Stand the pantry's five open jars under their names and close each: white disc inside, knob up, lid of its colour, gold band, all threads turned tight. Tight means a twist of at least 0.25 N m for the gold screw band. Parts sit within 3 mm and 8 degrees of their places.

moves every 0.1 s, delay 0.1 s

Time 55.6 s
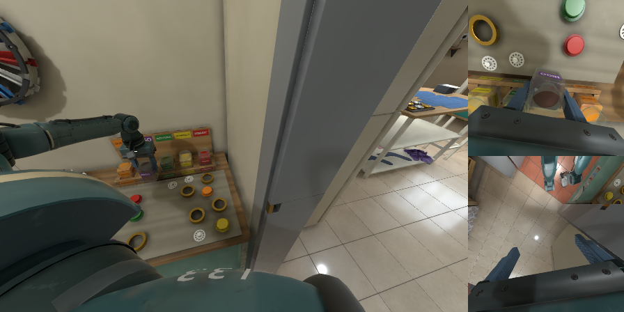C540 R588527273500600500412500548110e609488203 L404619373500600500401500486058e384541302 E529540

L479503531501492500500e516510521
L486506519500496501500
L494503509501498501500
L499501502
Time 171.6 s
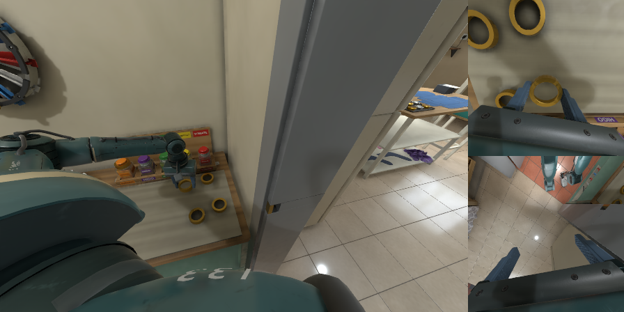C540 R588527273500600500412500548110e609488203 L447628357500600500400500490058e392551311 E529540

L462474521500458500500
L454483526500456500500
L449488528500453500500
L448490529501452500500
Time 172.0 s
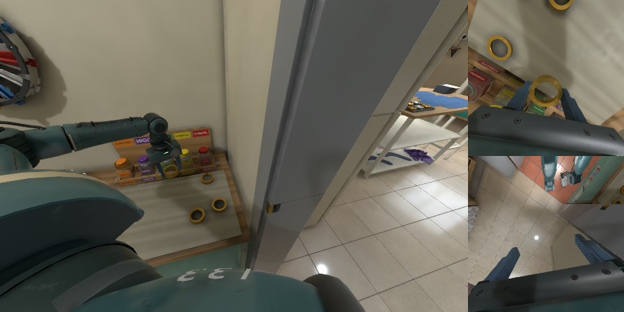C540 R588527273500600500412500548110e609488203 L431616366500600499426500433058e387545306 E529540

L447490529501452501500
L448491529501453501500
L451493527501455501500
L462499521500467501500
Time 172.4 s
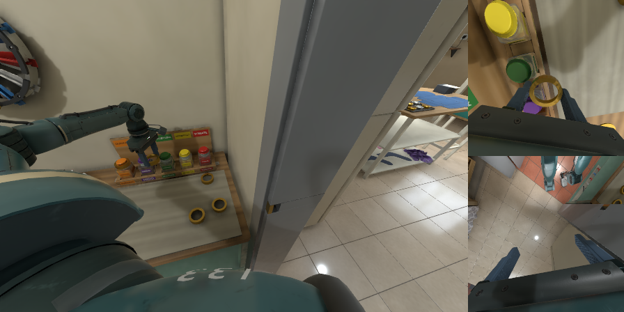C540 R588527273500600500412500548110e609488203 L408611378501600500490500401058e387545307 E529540

L475504514500482501500
L488504507500492501500
hold
hold
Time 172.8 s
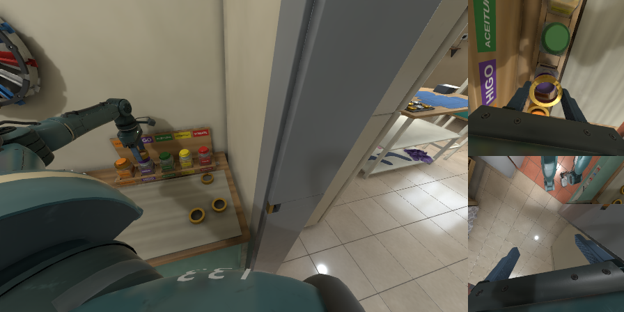C540 R588527273500600500412500548110e609488203 L396612385500600499525499403058e391547310 E529540

L500500500
hold
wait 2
L501501500
L501504501
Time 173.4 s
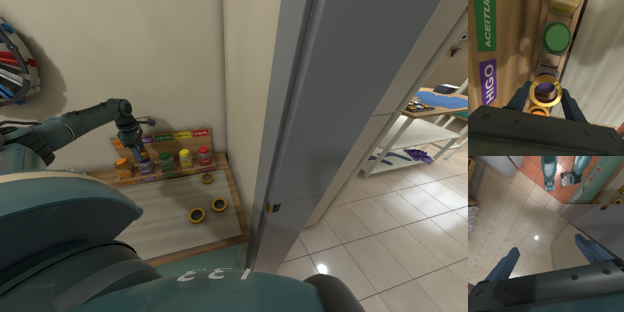C540 R588527273500600500412500548110e609488203 L396612385500600499524500403058e391548310 E529540

L500506501
L499506500
L500505500
L500505500
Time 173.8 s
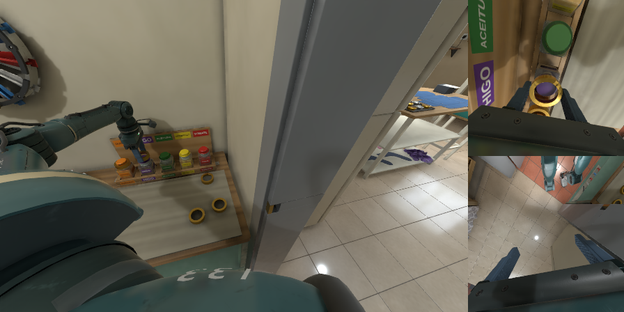C540 R588527273500600500412500548110e609488203 L396614385500600499524499403058e391548311 E529540

L500506500
L500506500
L500505500e501499502
L500505500e501499502
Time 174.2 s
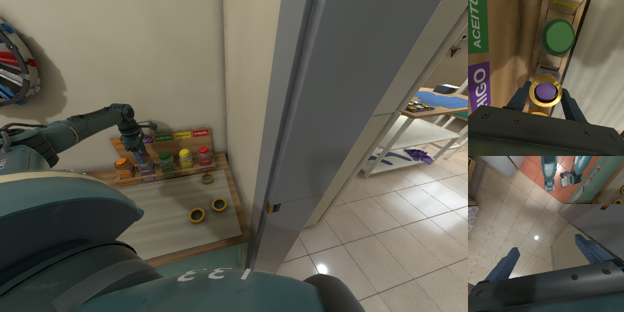C540 R588527273500600500412500548110e609488203 L396617385500600499524499403058e391549311 E529540

L500505500e500499500
L500500500
hold
hold
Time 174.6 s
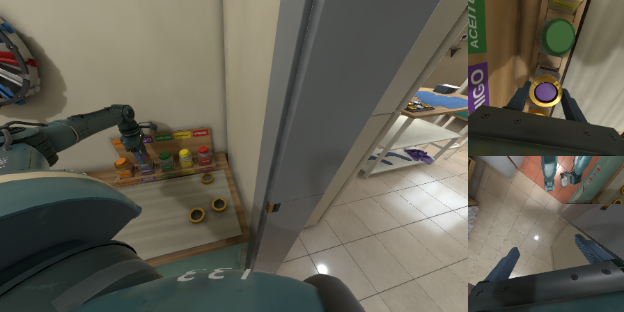C540 R588527273500600500412500548110e609488204 L396617385500600499524499403058e391548311 E529540

hold
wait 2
L500489500
L500481500
L500485500
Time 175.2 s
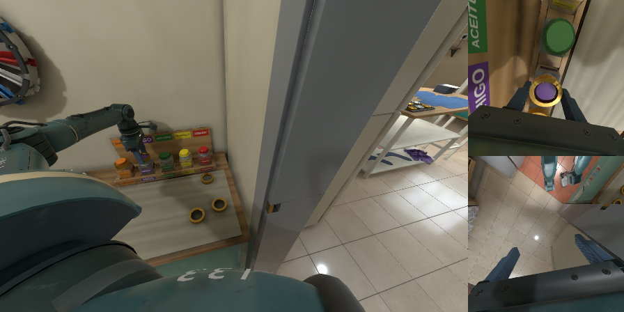C540 R588527273500600500412500548110e609488203 L396615385500600499524499403058e391548311 E529540

hold
hold
hold
hold
hold
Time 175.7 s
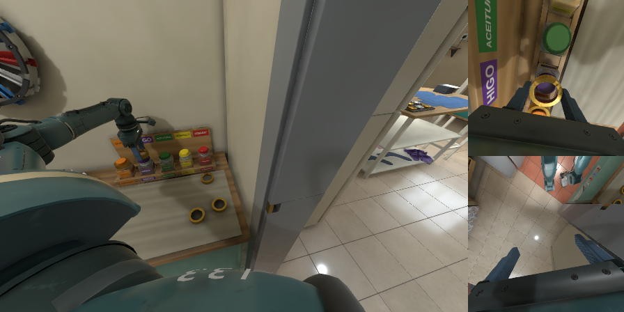C540 R588527273500600500412500548110e609488203 L396611385500600499524500403058e391547311 E529540

hold
L501501500
L501503500
L500505500
L500506500
L500506500
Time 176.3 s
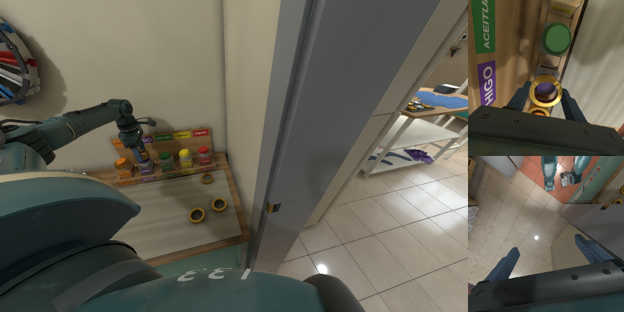C540 R588527273500600500412500548110e609488203 L396612385500600499524499403058e391547311 E529540

L500506499
L500505499
L499505500
L500506501
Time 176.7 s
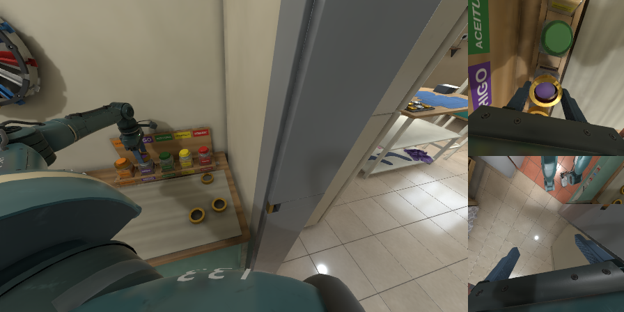C540 R588527273500600500412500548110e609488203 L396615385500600499524499403058e391548311 E529540

L500506500
L500505500
L500500500
hold
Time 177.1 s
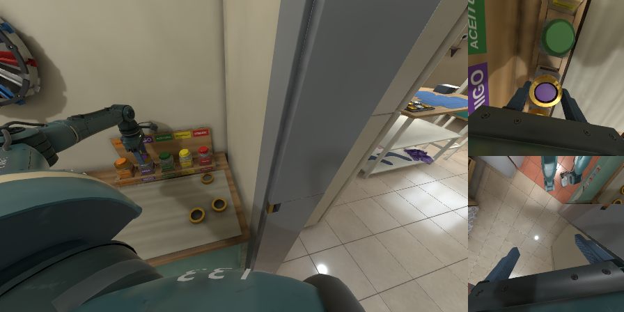C540 R588527273500600500412500548110e609488203 L396617385500600500524500403058e391548311 E529540

hold
hold
hold
hold
L499489500
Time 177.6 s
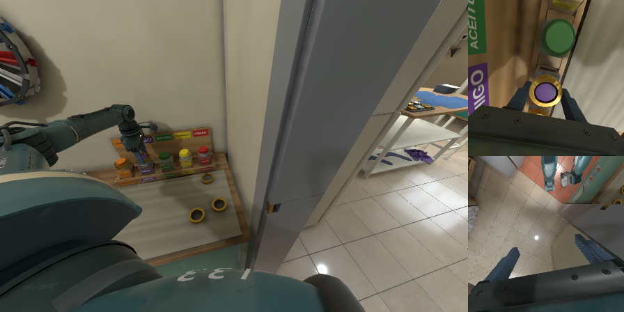C540 R588527273500600500412500548110e609488203 L396617385500600499524499403058e391548311 E529540

L500480500
L500485500
hold
hold
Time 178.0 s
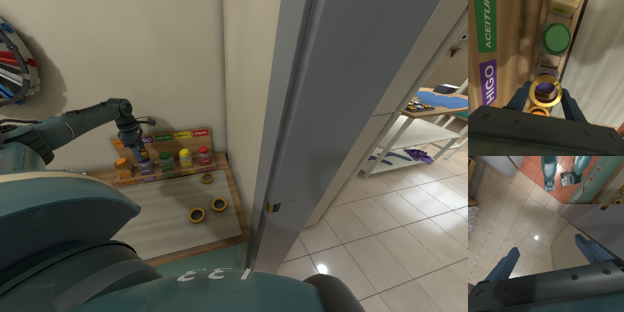C540 R588527273500600500412500548110e609488204 L396611385500600500524500403058e391547311 E529540

hold
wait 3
L500501500
L500503500
L500505500
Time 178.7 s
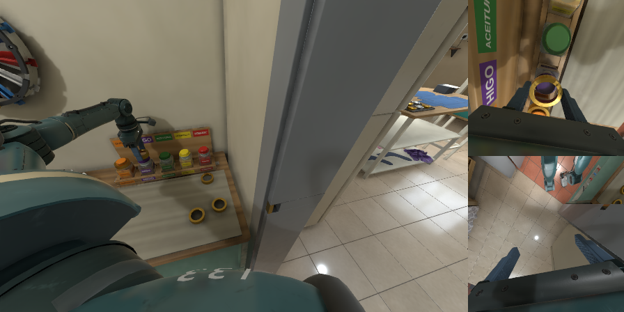C540 R588527273500600500412500548110e609488203 L396612385500600499524499403058e391547311 E529540

L500506500
L499506500
L499506500
L500506500
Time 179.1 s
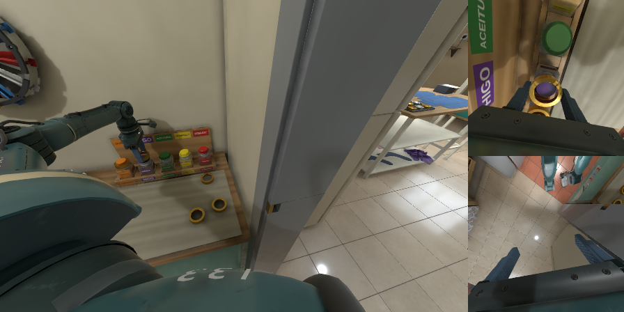C540 R588527273500600500412500548110e609488203 L396614385500600499524499403058e391547311 E529540

L500505500
L500505500
L500506500
L500506500
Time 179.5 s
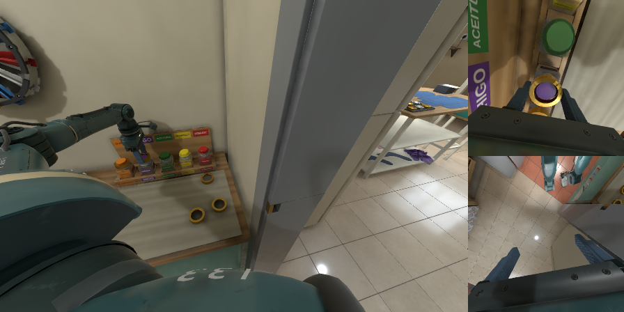C540 R588527273500600500412500548110e609488203 L396616385500600499524499403058e391548311 E529540

L500505500
L500503500
hold
hold
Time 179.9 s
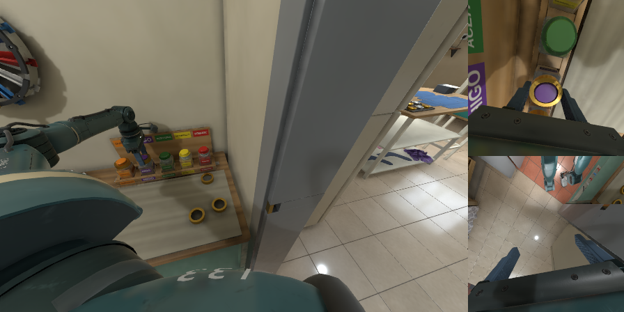C540 R588527273500600500412500548110e609488203 L396618385500600500524500403058e392549311 E529540

L500502500500511500500
L500502500500524500500
L501502500500537500500
L501502500499549500500
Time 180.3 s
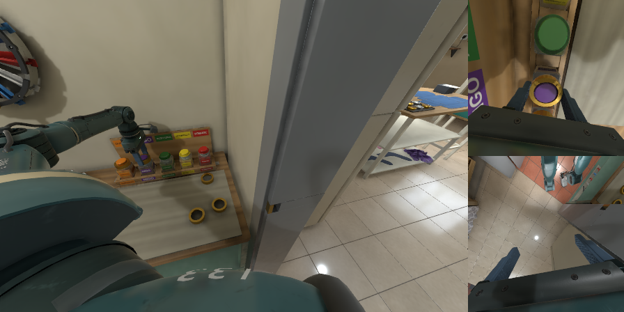C540 R588527273500600500412500548110e609488204 L396618385500600500508500400058e391549311 E529540

L500502500499553500500
L500503500499554499500
L500502500499554499500
L500502500499554500500
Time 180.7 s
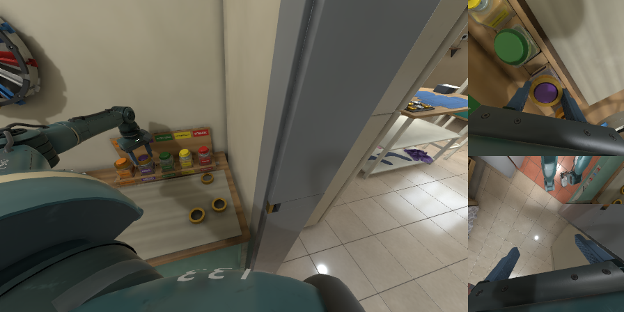C540 R588527273500600500412500548110e609488204 L396619385500600500437500423058e391549311 E529540

L501502500499554499500
L501503500499554499500
L501503500499555499500
L501503500499554499500e501499502
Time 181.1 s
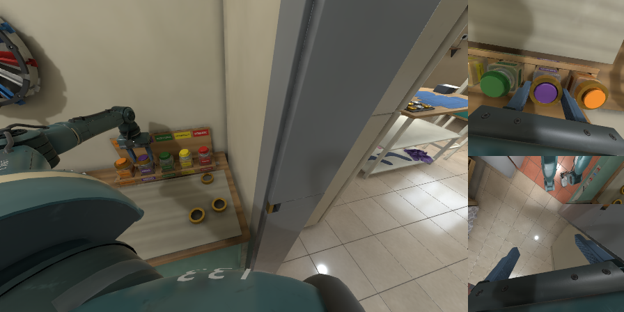C540 R588527273500600500412500548110e609488204 L396619385500600500400500493058e391549311 E529540

L501502500499554499500
L501502500499554499500
L501503500499554499500
L501503500499554499500
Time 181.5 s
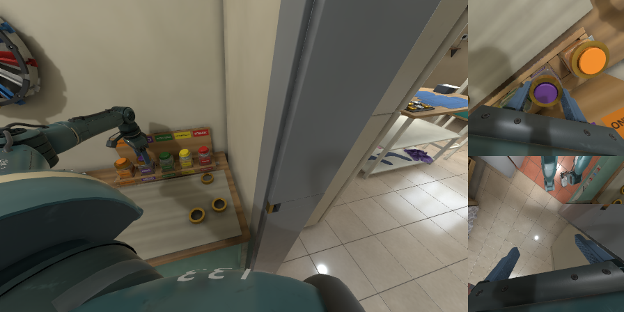C540 R588527273500600500412500548110e609488203 L396619385499600500426499567058e391549311 E529540

L501503500498554499500
L501503500498554499500
L502503499498554499500
L502503499498555500500
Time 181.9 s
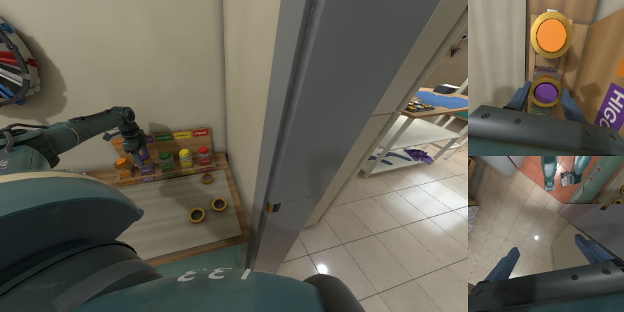C540 R588527273500600500412500548110e609488204 L395619385500600500487500599058e391549311 E529540

L501503499498554500500e502498503
L501503499498554499500
L500503499498554499500
L500503499498552500500
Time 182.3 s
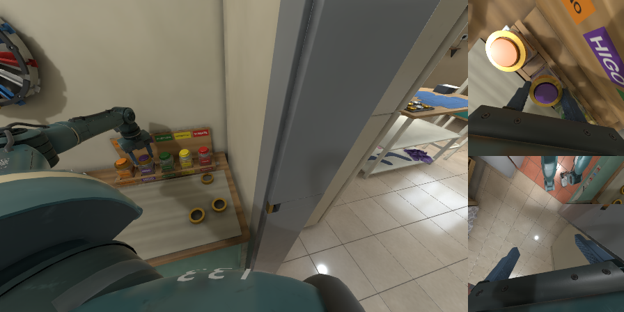C540 R588527273500600500412500548110e609488204 L396619385500600501571499570058e391549311 E529540

L500503499499543500500
L500503499499531500500
L500502499499516501500
L500502499499506501500
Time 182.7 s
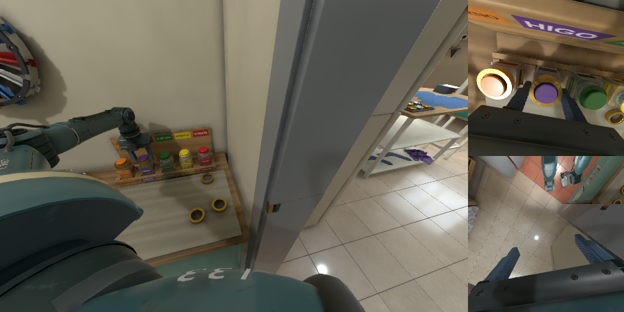C540 R588527273500600500412500548110e609488204 L396619385501600500599499514058e392549311 E529540

hold
hold
L500500500500500500500
hold
hold
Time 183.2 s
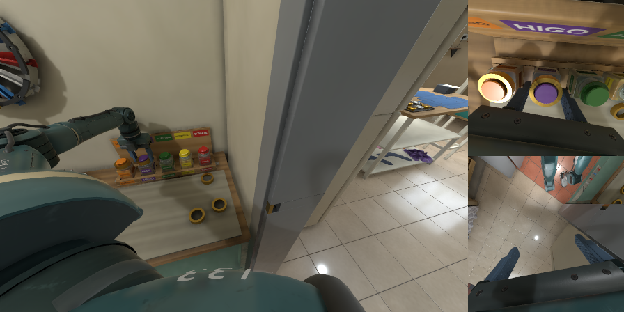C540 R588527273500600500412500548110e609488203 L396619385501600500600499509058e391549311 E529540

hold
L500500500500500500510
hold
hold
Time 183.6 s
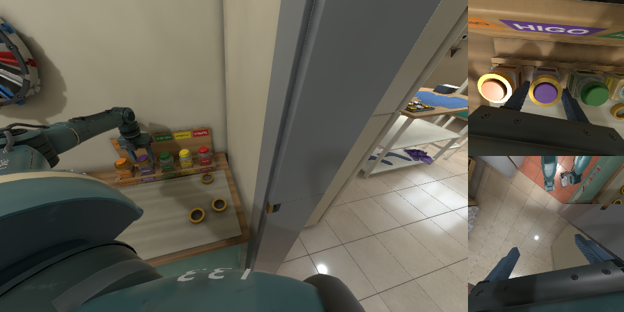C540 R588527273500600500412500548110e609488203 L396619385501600500600499509068e392549311 E529540

hold
L500500500500499500500
L500501500499491501500
L500502499499480501500
L500501500500467501500
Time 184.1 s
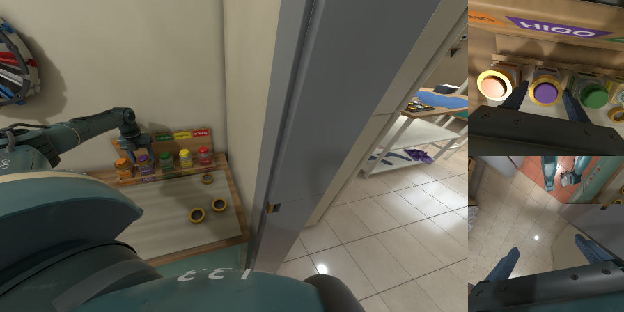C540 R588527273500600500412500548110e609488203 L396620385500600499598500519068e392549311 E529540

L500500500501456501500
L500500500501451501500
L500500500500449501500
L500501500500449500500
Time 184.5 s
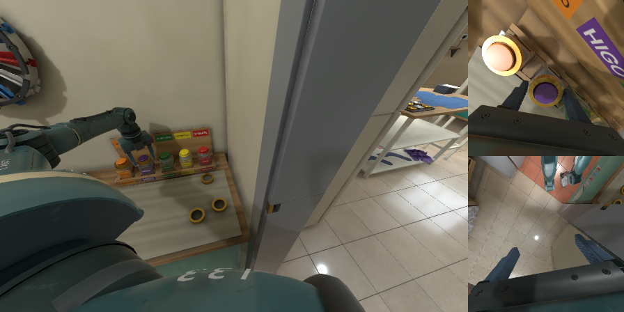C540 R588527273500600500412500548110e609488203 L396620385500600500565500576068e392550311 E529540

L500501500500449500500
L500500500500449501500
L500500500501449501500
L500500500501448501500
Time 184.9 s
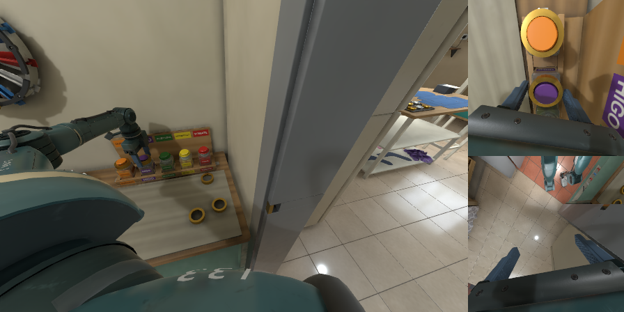C540 R588527273500600500412500548110e609488203 L396620385500600499503501600068e392550312 E529540

L500499500500449501500
L500500500500449500500e500496500
L499501499501450500500
L500499500501449501500
